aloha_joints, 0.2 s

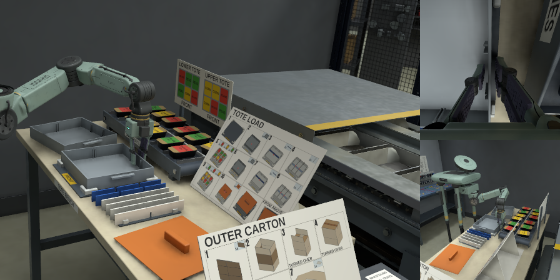R joints -31 109 86 106 -110 -89 14, 655 -193 858, -2 0 -100, 100 1 -2, 18. Torso joints 563. Base. Camera -78 -1677 1549, 54 77 -34, 84 -54 9
[-0.546, 1.896, 1.496, 1.848, -1.924, -1.556, 0.247, 0.15, 0.563, 0.000, 0.000, 0.000]

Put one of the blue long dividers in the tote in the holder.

[-0.546, 1.904, 1.480, 1.838, -1.937, -1.572, 0.251, 0.15, 0.563, 0.000, 0.000, 0.000]
